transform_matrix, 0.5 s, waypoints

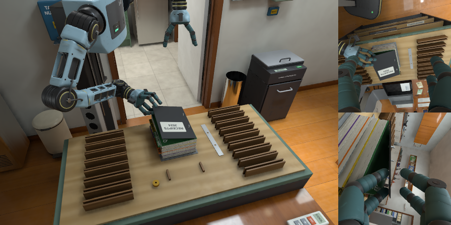R 339 -252 143, 92 -35 -14, 20 14 97, 17, tips 19 -17 131, 19 17 131, -19 16 131, -19 -18 131. L 418 -71 372, 5 -23 -97, 97 23 0, 112, tips 19 66 131, 19 -66 131, -19 -66 131, -19 66 131. Base. Camera 533 -1002 768, -14 75 -65, 99 17 -2
right matrix: 0.323 0.201 0.925 0.339 0.924 0.143 -0.354 -0.252 -0.204 0.969 -0.140 0.143; gripper: 0.017; thumb: 0.019 -0.017 0.131; index: 0.019 0.017 0.131; middle: -0.019 0.016 0.131; ring: -0.019 -0.018 0.131
left matrix: -0.223 0.974 0.051 0.418 0.947 0.229 -0.225 -0.071 -0.231 -0.001 -0.973 0.372; gripper: 0.112; thumb: 0.019 0.066 0.131; index: 0.019 -0.066 0.131; middle: -0.019 -0.066 0.131; ring: -0.019 0.066 0.131
base: 0.000 0.000 0.000

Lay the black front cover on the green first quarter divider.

right matrix: 0.323 0.201 0.925 0.321 0.924 0.144 -0.354 -0.248 -0.204 0.969 -0.140 0.146; gripper: 0.001; thumb: 0.019 -0.011 0.130; index: 0.019 0.007 0.129; middle: -0.019 0.006 0.128; ring: -0.019 -0.009 0.129
left matrix: -0.223 0.974 0.051 0.419 0.947 0.228 -0.225 -0.071 -0.231 -0.002 -0.973 0.372
